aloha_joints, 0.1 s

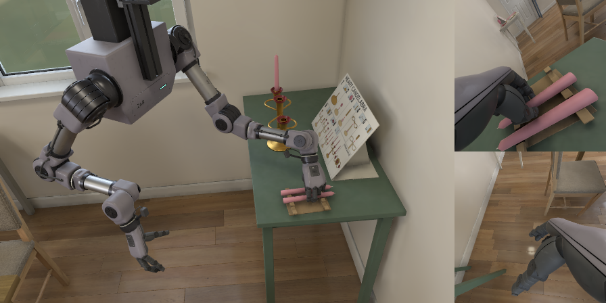R joints -46 12 132 0 -60 100, 242 -297 70, 36 55 -75, 26 -84 -48, 96, tips 15 -12 123, 26 105 124, 5 106 125, -16 106 122, -40 102 103. L joints 28 -1 63 30 -71 -60, 589 169 26, 0 0 -100, -57 82 0, 14, tips 15 -32 124, 22 -61 125, 5 -60 125, -11 -40 63, -27 -38 56. Torso joints 520. Base. Camera 860 -766 1033, -43 65 -62, 87 48 -10
[0.496, -0.026, 1.106, 0.523, -1.242, -1.039, 0.14, 0.015, -0.032, 0.124, 0.022, -0.061, 0.125, 0.005, -0.060, 0.125, -0.011, -0.040, 0.063, -0.027, -0.038, 0.056, -0.802, 0.206, 2.304, 0.000, -1.049, 1.745, 1.00, 0.015, -0.012, 0.123, 0.026, 0.105, 0.124, 0.005, 0.106, 0.125, -0.016, 0.106, 0.122, -0.040, 0.102, 0.103, 0.520, 0.000, 0.000, 0.000]

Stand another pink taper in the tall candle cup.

[0.490, -0.024, 1.159, 0.517, -1.283, -1.016, 0.00, 0.017, -0.050, 0.117, 0.021, -0.051, 0.122, 0.005, -0.052, 0.121, -0.011, -0.040, 0.061, -0.027, -0.038, 0.055, -0.801, 0.205, 2.303, -0.001, -1.049, 1.745, 1.00, 0.015, -0.012, 0.123, 0.026, 0.105, 0.124, 0.005, 0.106, 0.125, -0.016, 0.106, 0.122, -0.040, 0.102, 0.103, 0.520, 0.000, 0.000, 0.000]
